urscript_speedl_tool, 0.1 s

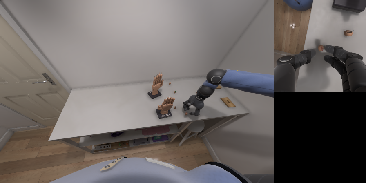R 433 687 394, 0 100 0, -34 0 94, 22, tips 0 -23 176, 15 22 178, -15 22 178. Base. Camera 1606, 0 75 67, 100 1 0

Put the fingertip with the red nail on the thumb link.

speedl(in_tool([-0.003, -0.007, 0.057, 0.00, 0.00, 0.04]), a=5)
rq_move(218)
set_thumb([0.000, 0.000, 0.000])
set_index([0.000, 0.000, 0.000])
set_middle([0.000, 0.000, 0.000])
set_base([0.000, 0.000, 0.00])
